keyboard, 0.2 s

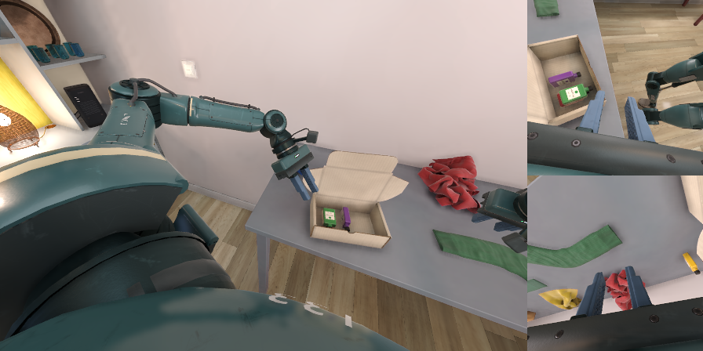R 541 386 261, 30 88 37, -80 2 60, 30. L 126 381 356, 50 72 -49, -70 0 -71, 30. Base. Head 46 42. Camera 587, 0 67 74, 100 0 0

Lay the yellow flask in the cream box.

B 31 -30 5.7
